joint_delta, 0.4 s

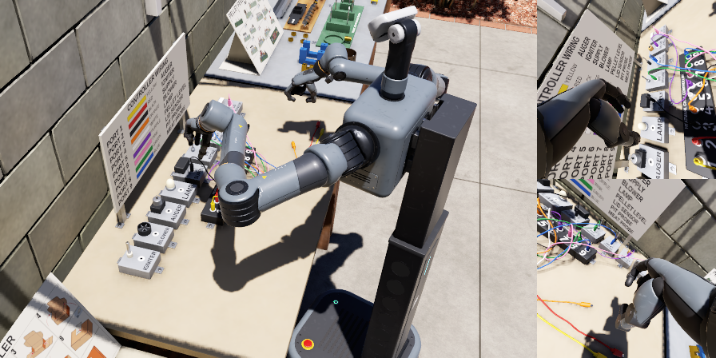R joints -11 59 -1 138 48 -68 22, 465 -283 176, 1 1 -100, 95 30 2, 20, tips 17 22 108, 26 72 109, 6 44 75, -13 40 66. L joints 44 79 -50 128 51 -56 29, 565 193 232, 16 17 -97, -82 58 -4, 49, tips 17 -12 124, 26 -77 125, 6 -78 125, -13 -40 66. Torso joints 744. Base. Camera -343 1288 1361, 38 -64 -66, -85 -53 3

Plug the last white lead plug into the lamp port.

R314455613528493557434493t501503499i499493499m500500501r500500501 L535488488523462470449476t500488500i499511499m500511499r500500500
